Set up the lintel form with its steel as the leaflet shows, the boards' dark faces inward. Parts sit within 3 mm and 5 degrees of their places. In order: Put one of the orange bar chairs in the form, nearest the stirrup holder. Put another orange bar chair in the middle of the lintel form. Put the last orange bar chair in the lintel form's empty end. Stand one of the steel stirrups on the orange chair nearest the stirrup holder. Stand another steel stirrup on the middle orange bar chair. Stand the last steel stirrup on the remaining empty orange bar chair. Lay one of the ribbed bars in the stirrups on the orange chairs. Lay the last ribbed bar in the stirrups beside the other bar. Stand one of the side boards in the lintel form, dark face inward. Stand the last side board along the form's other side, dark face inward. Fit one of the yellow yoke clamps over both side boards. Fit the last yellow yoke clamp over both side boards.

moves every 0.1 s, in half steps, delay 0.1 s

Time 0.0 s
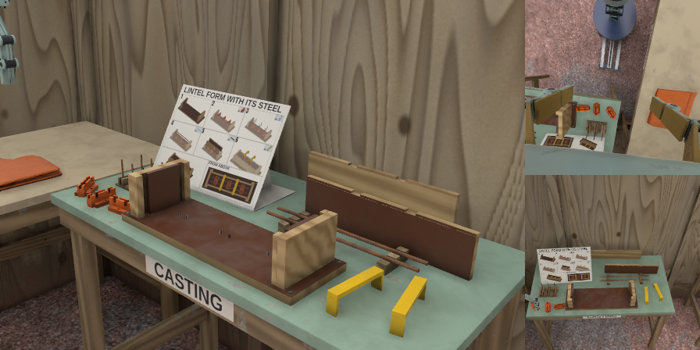C520 R346562573500600500425500567176e287414493

hold
B503500500
B509500500
B518500500
B527500500
B536500500
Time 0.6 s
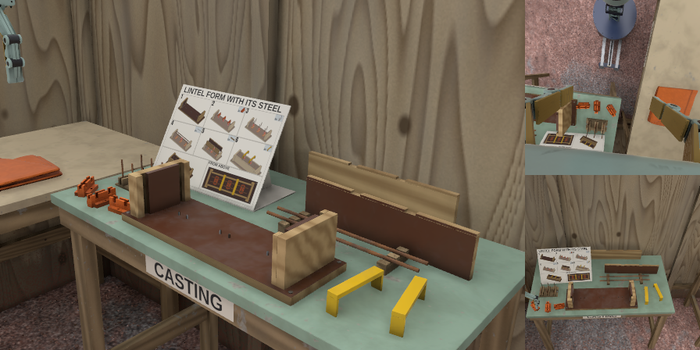C520 R349562577500600500425500567176e290414495

B543500500
B550500500
B555500500
B559500500
B562500500
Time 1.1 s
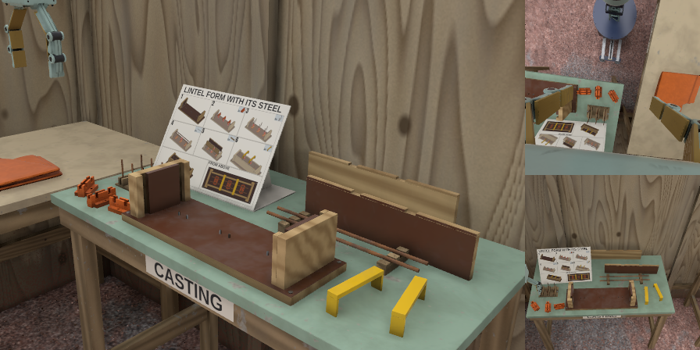C520 R369562600500600500425500567176e311414519

B564500500
B564500500
B563501500
B561501500
B557499500
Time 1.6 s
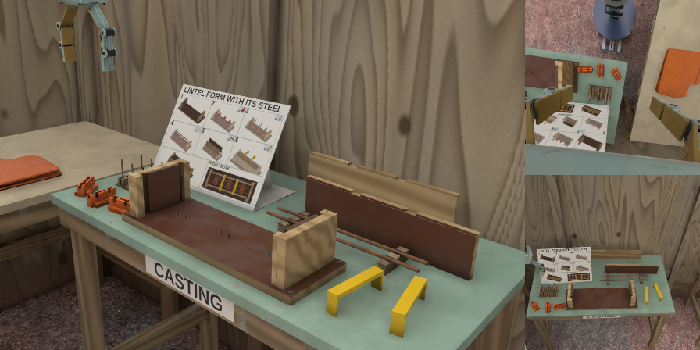C520 R393562626500600500425500567176e334414545

B552500500
B547501500
B540500500
B532500500
B522500500
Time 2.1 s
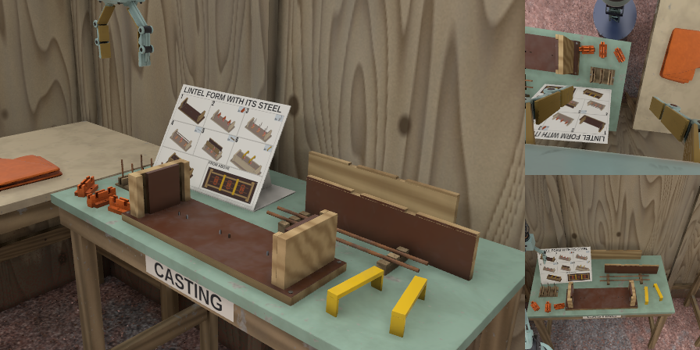C520 R408562643500600500425500567176e348414561

hold
hold
hold
hold
hold
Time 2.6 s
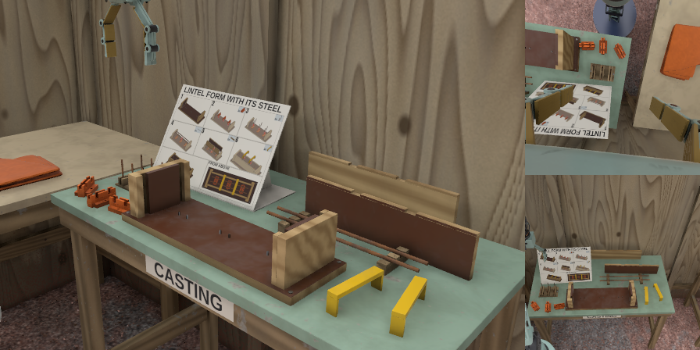C520 R410562646500600500425500567176e352414565

hold
hold
R496496486500500500460
R491496470500498500460
R483516448500498500460
R478546436500498500500
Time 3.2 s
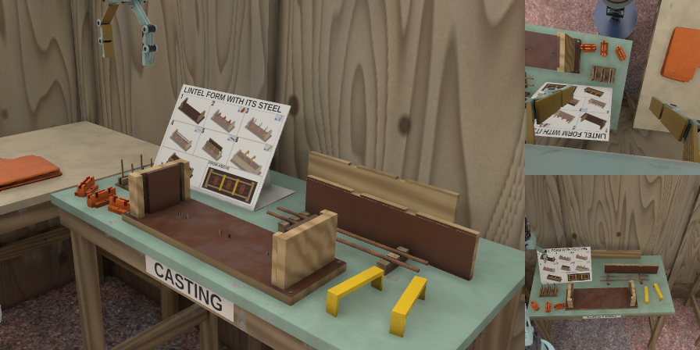C520 R409563639500600500425500566163e350413561

R478564430500498500460
R478570426498498499460
R477576427498498499460
R477578429497498501460
R479580434497496501460
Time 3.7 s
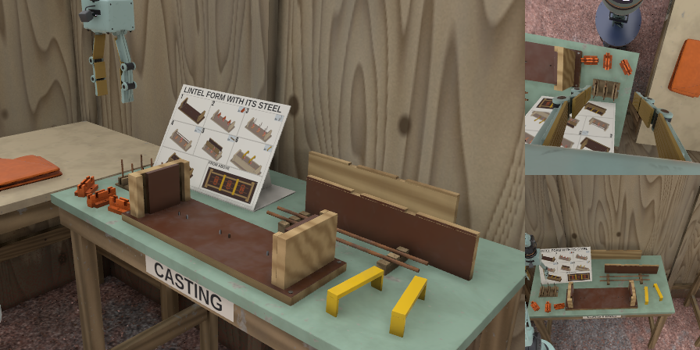C520 R403581622500600501424499564098e350412557

R482584439498496499460
R482588444498498499467
R484590451498498499500
R486596458498498499500
R488598465498498499500
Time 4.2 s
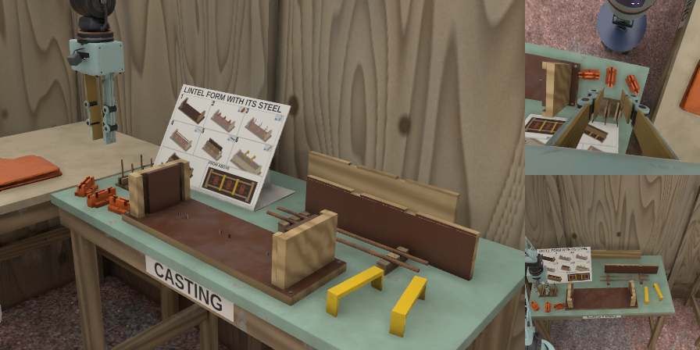C520 R398609605499600501422499562044e364418568

R492594474498498499500
R494586486498498499500
R500564494498498499500
R501530498
R500504500
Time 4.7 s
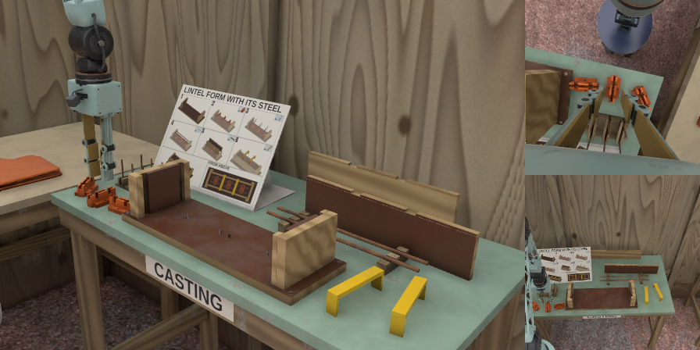C520 R397629601499600499421500561044e380429583

hold
hold
hold
R500512500
R501516503499498502500
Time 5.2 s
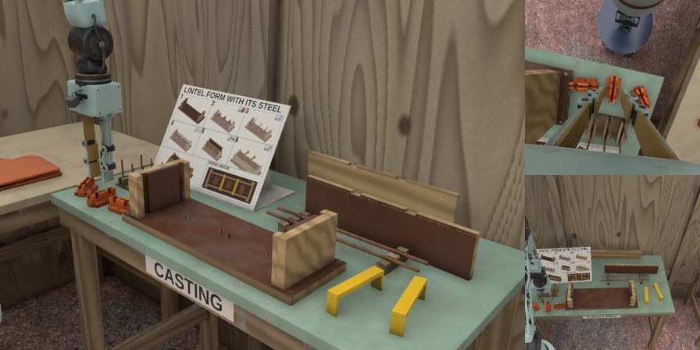C520 R397629601500600500421500561044e380428583

hold
R500500500500500500500
hold
hold
hold
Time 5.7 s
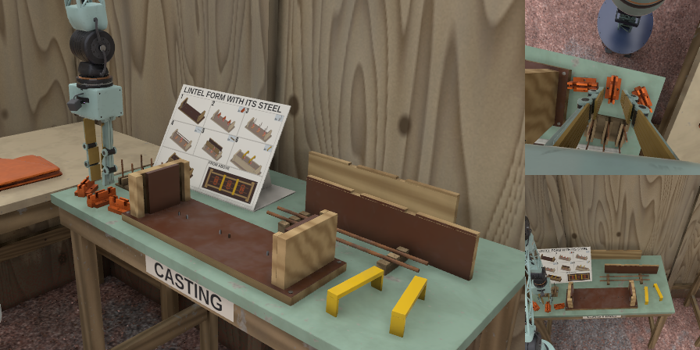C520 R397630601499600499420500560044e382430585

R503498503 B498500500
R508500509 B494500500
R511500512 B491500500
R514500515 B489500500
R515500518 B488500500
R515500518 B487500500
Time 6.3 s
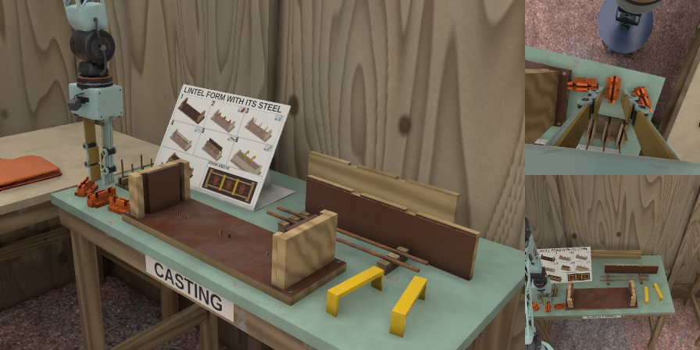C520 R397630601499600499420500560044e379431583

R514500515 B489500500
R513500513 B491500500
R508500509 B495500500
R503500503
hold
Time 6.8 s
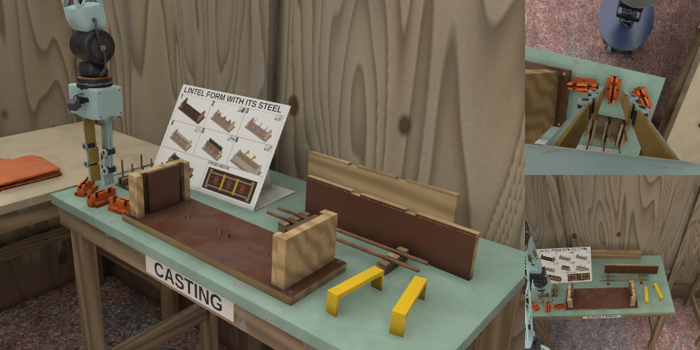C520 R397630601499600499420500560044e377431580

hold
hold
hold
R498514499
R495530496501500498500
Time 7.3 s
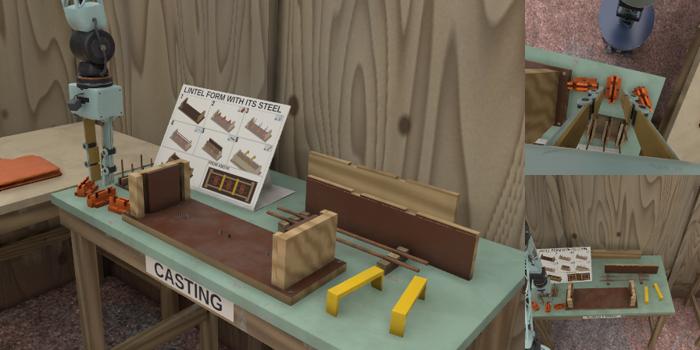C520 R397631601499600499420500560044e377431580

R497542497
R498542499
R502536501
R500526500
R498512499
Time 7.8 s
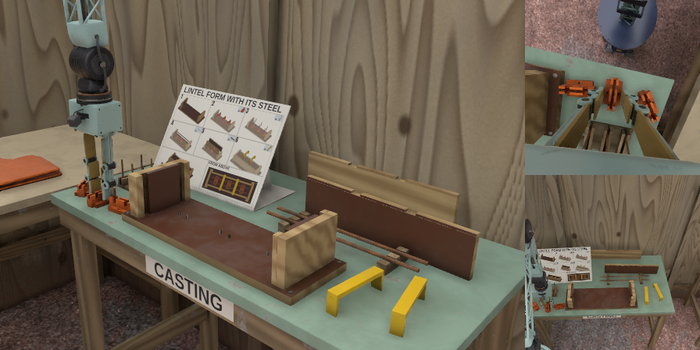C520 R397642601500600499420500560044e386440589

hold
hold
R500500500500500500467
hold
hold
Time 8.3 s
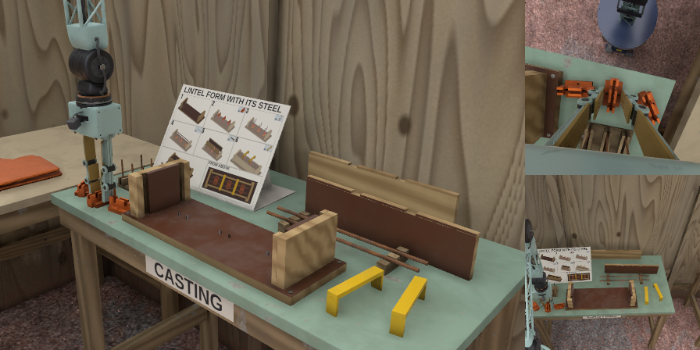C520 R396642601500600499420500560039e386440590

hold
hold
hold
hold
R500500500500500500492
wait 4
R502478501
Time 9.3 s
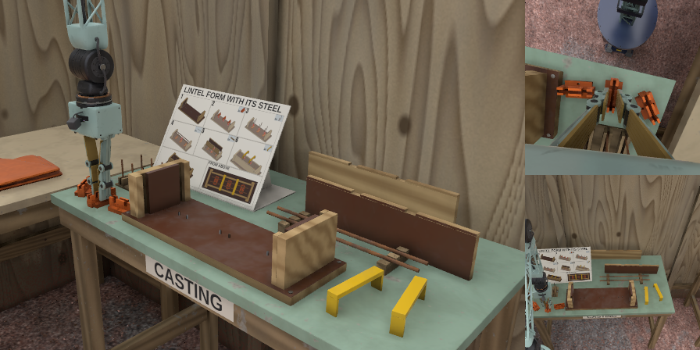C520 R396642601500600499420500560018e386440590

R503454499
R506430494
R515416492500502500500
R528406484
R543408478500502500500
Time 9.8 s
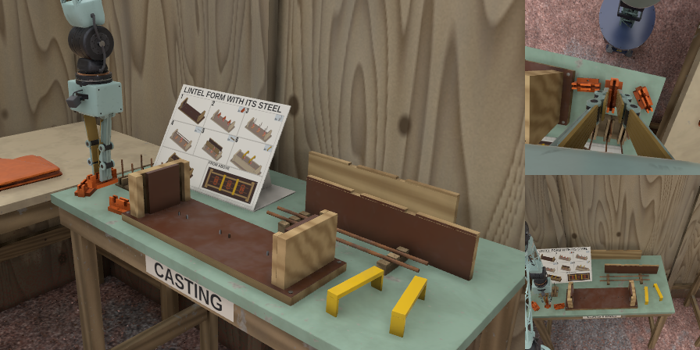C520 R400622599500600500421500561018e373426572

R558418470500504500500
R570430464
R583444457496502499500
R589458453496502499500
R594470450496504499500
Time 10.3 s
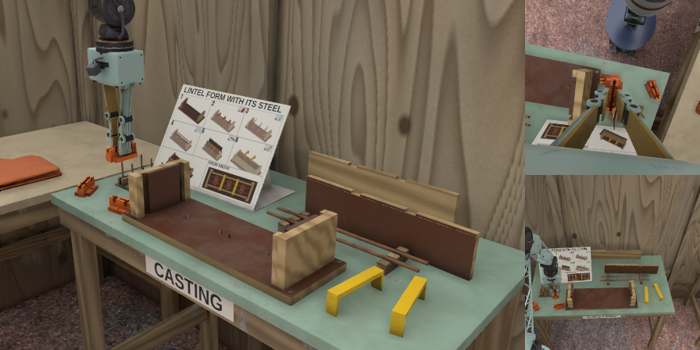C520 R419604589498600501422498562018e369419553

R596480449
R596494449495502496500
R595508447
R591532452497504495500
R581554457497504495500
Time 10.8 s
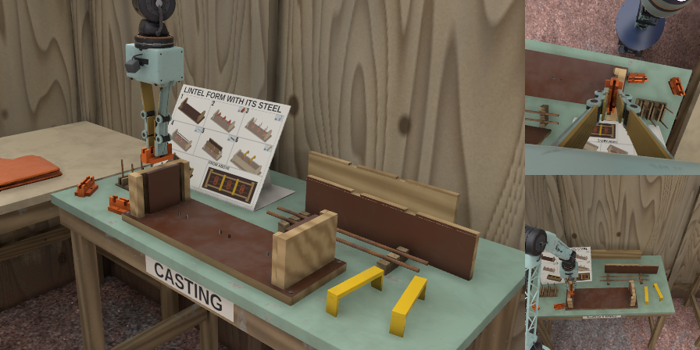C520 R445604575498600501424497565018e384423547

R566578465
R546590475497502497500
R528590486497504495500
R515580492
R506560496
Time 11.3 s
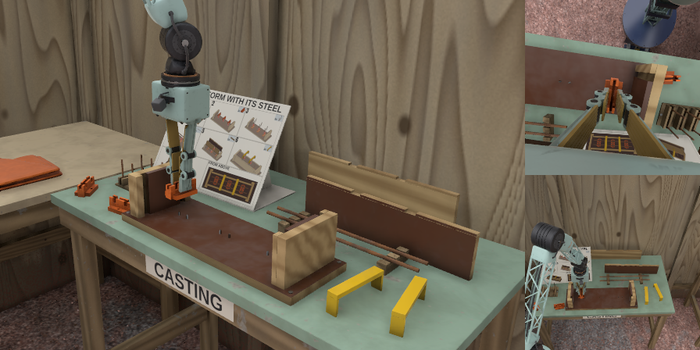C520 R456626570498600500425499566018e406437551

R501540498
R498522499
R500512500
hold
hold
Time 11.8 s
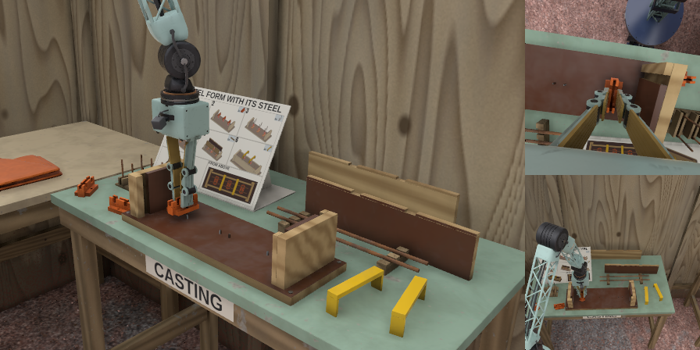C520 R457632569500600499425500566018e410440552

hold
R501508498
R501514498499502502500
R500518500
R500516500500500500500
R500516500
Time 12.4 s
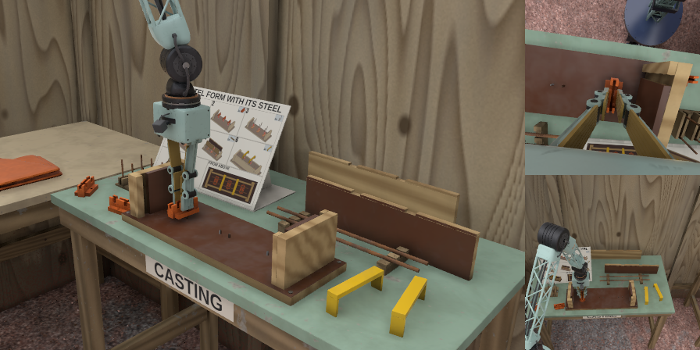C520 R457635569499600499426500567018e413443553

R500514500
hold
hold
R500504500500500500515
hold
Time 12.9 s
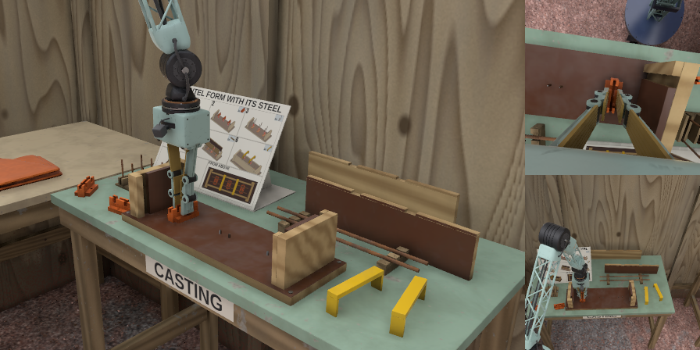C520 R457637569499600499426500567018e414444554

hold
hold
hold
hold
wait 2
R500480500
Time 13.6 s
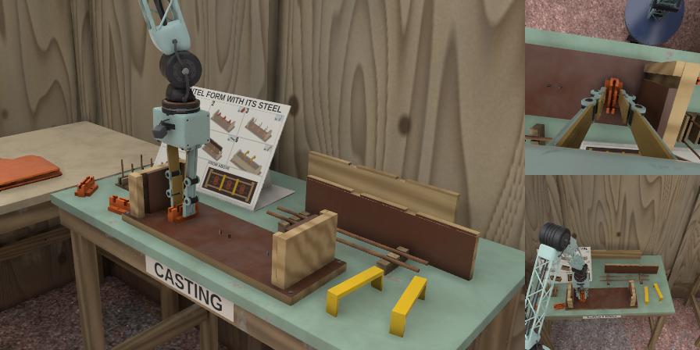C520 R457637569499600499426500567033e415444554

R500458500500502500500
R498440499500512500500
R497432501500524500511
R492424504500532500500
R487422506500534500500
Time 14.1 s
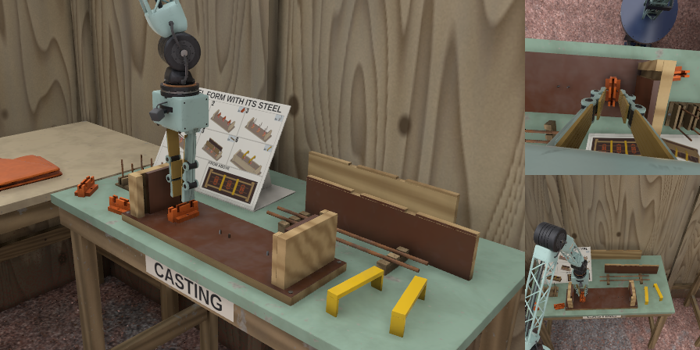C520 R456625569500600500432500574033e405436550

R482422509499534502500
R473424512499536502500
R461432517499536502500
R451442522499534502500
R439456527499534502500
